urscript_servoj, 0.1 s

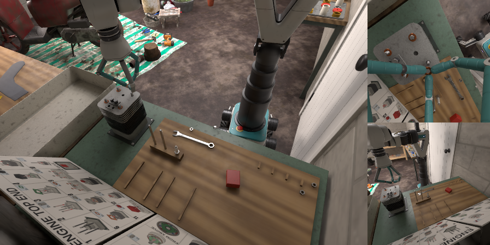R joints 73 80 -57 118 92 -103 -73, 469 -456 189, -1 -1 -100, -33 94 -1, 10, tips 0 -12 166, 10 5 167, -9 6 167. Torso joints 316. Base. Camera 905 -74 662, -57 -25 -78, -32 94 -7
servoj([1.2672, 1.3930, -1.0016, 2.0509, 1.6042, -1.8019, -1.2686])
rq_move(241)
set_thumb([0.000, -0.012, 0.166])
set_index([0.010, 0.005, 0.167])
set_middle([-0.009, 0.006, 0.167])
set_torso([0.316])
set_base([0.000, 0.000, 0.0000])

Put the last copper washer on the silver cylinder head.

servoj([1.2573, 1.3964, -1.0068, 2.0546, 1.5974, -1.7886, -1.2688])
rq_move(255)
set_thumb([0.000, -0.007, 0.163])
set_index([0.006, 0.003, 0.164])
set_middle([-0.004, 0.003, 0.165])
